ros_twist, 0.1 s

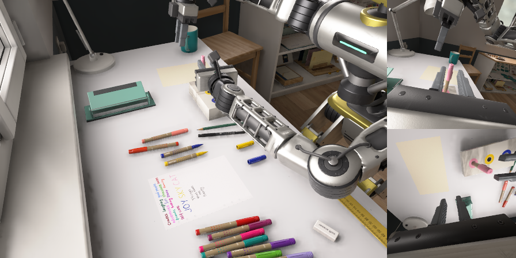R 375 -420 171, 19 -1 -98, 4 100 0, 24. L 342 -293 138, -17 -98 -2, -98 17 -1, 28. Base. Camera 688 410 536, -30 -71 -64, -91 41 -3

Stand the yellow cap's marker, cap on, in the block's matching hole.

right_twist: {linear: {x: 0.126, y: 0.049, z: -0.019}, angular: {x: -0.01, y: 0.09, z: 0.00}}
right_gripper: {position: 0.024}
left_twist: {linear: {x: -0.014, y: 0.144, z: -0.045}, angular: {x: 0.52, y: -0.60, z: -0.53}}
left_gripper: {position: 0.028}
cmd_vel: {linear: {x: 0.000, y: 0.000}, angular: {z: 0.00}}
